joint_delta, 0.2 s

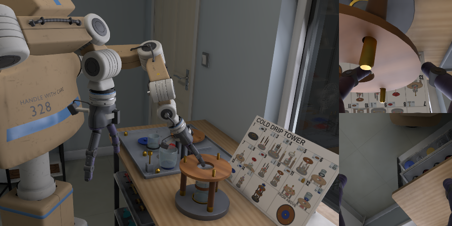R joints 125 22 -102 104 -84 31 80, 366 -184 319, 0 0 -100, 0 100 0, 126, tips 0 -74 146, 0 74 147. L joints 101 9 -120 83 -73 -18 110, 531 229 156, 46 30 -84, -56 83 -2, 69, tips 0 43 146, 0 -42 147. Torso joints 572. Base. Camera 694 -810 687, -25 91 -33, 96 27 5

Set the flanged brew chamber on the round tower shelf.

R500500500500500500500500i500500500 L516508509516486508504506t500503500i500497500 B500500500
